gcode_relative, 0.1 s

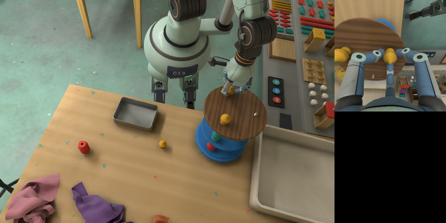R 351 98 281, 0 0 -100, -65 76 0, 27, tips 0 -22 146, 19 11 146, -18 10 146. Base. Camera 828 -226 962, -51 12 -85, 13 99 6

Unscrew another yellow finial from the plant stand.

G91 G1 X0.3 Y0.1 Z0.0 A0.2 B0.0 C11.2 S12.3
